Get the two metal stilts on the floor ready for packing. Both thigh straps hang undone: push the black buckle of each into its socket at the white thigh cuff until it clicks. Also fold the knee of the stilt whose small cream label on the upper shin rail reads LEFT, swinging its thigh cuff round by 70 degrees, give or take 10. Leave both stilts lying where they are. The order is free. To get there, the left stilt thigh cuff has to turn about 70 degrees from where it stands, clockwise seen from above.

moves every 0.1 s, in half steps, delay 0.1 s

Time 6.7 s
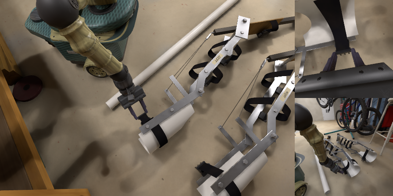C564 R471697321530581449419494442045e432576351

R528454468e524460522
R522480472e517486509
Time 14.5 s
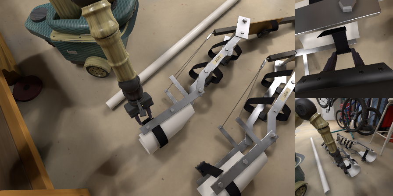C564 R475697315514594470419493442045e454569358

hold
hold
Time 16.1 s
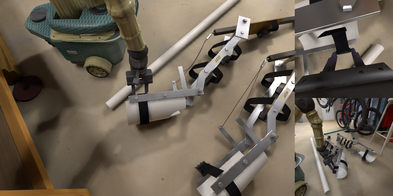C564 R470692345491591460402485488045e466561368

R517494571496534502500e539506519
R521496571496534502500e552506528
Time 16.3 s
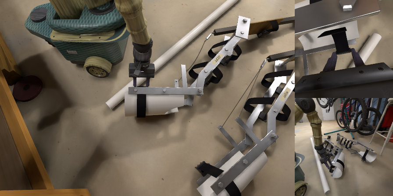C564 R471692354484590459401483501045e470562370

R527496570494534502500e559506534
R531496568494534502500
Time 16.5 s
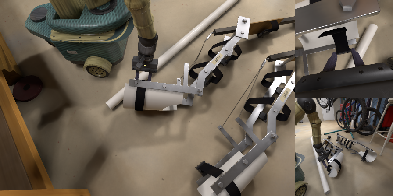C564 R473691361478589460403482514045e476562373

R537498566496534502500
R540498561496534502500
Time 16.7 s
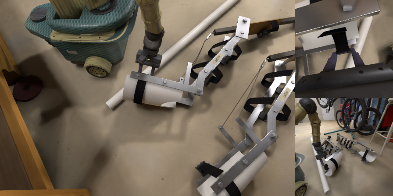C564 R476691369472588461405481527045e482563377

R544500559494534502500
R544504555494532500500
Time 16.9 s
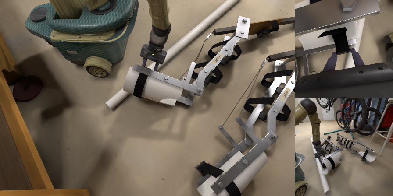C564 R481691377464586464411481541045e490565383

R538510549494528500500e545516537
R519518539496520500500e564506578
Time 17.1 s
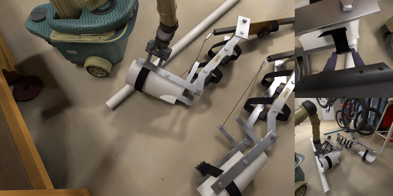C564 R484691382461585466415481549045e493566385

R510518523496512496500e575494621
R509508509496506496515e556492606
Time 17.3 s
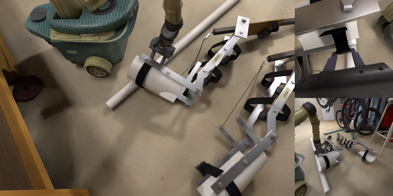C564 R487693386459585467419483556045e499567392

R510506503e526498552
hold
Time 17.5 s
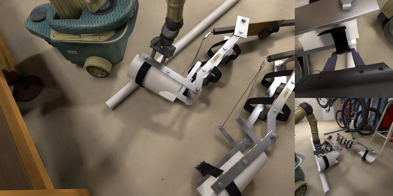C564 R488693387459585467420484559055e506566405

hold
R500500500500500498500
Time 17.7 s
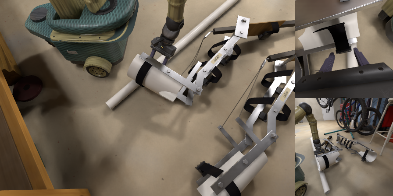C564 R488694387459585467421485559060e507566407

hold
hold
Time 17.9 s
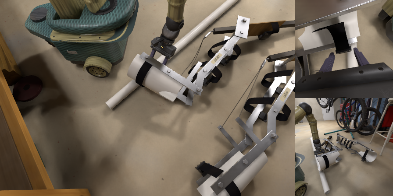C564 R488694387460585467421485559060e507566407

hold
hold
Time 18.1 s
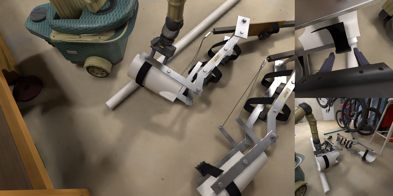C564 R488694387460585467421486559060e507566407

hold
hold
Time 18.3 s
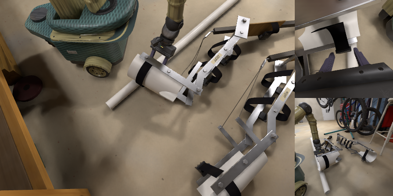C564 R488694387460585467421486559060e507566407

R517458513498494500504e488460533
R534414524498486500500e466422553
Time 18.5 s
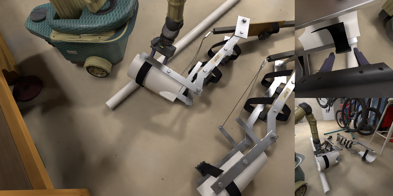C564 R488694387460585467421486559060e507566407

R531392520496476498500e445406550
R521392507496470498500
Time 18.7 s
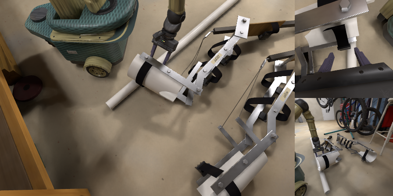C564 R492685390462585464418486555064e503558413

R517396489494466498500
R520410471494464498500
